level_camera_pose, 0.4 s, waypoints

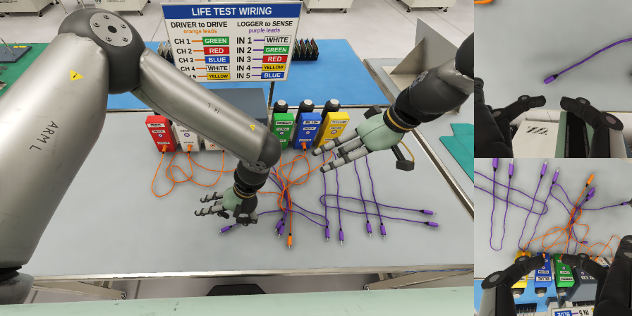R 297 445 340, -16 97 16, -95 -11 -31, 23, tips 0 -21 128, 23 102 130, 0 20 130, -23 103 129. L -16 621 234, -22 96 -15, 94 18 -28, 20, tips 0 20 129, 23 -102 129, 0 -18 131, -23 -101 130. Base. Head -2 53. Camera 697, 0 80 60, 100 0 0
R574611335484597516405489469023t500500500i500500500m500500500r500500500 L496655309478596485594518472020t500500500i500500500m500500500r500500500 B500500500 E500500

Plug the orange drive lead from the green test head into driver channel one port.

R576613334484597516406489469023i500501499 L505661302477597488590517459020t500499500r500498499
